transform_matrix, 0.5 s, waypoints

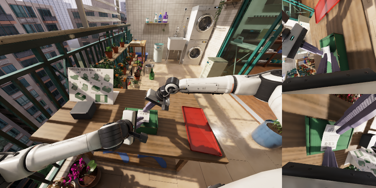R 538 -180 909, 35 35 -87, 36 80 47, 0. L 459 -126 925, 54 -54 -65, -60 29 -74, 14. Base. Head -18 38. Camera 151 -26 1364, 75 -24 -62, -31 -95 0
right matrix: -0.862 0.365 0.351 0.538 0.483 0.802 0.352 -0.180 -0.153 0.473 -0.868 0.909; gripper: 0.000
left matrix: -0.588 -0.603 0.539 0.459 -0.791 0.289 -0.540 -0.126 0.169 -0.743 -0.647 0.925; gripper: 0.014
base: 0.000 0.000 0.000
head: -0.314 0.665

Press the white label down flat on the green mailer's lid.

right matrix: -0.863 0.368 0.347 0.538 0.483 0.803 0.349 -0.181 -0.150 0.469 -0.871 0.904
left matrix: -0.589 -0.605 0.536 0.453 -0.790 0.289 -0.541 -0.121 0.172 -0.742 -0.648 0.932
head: -0.312 0.664
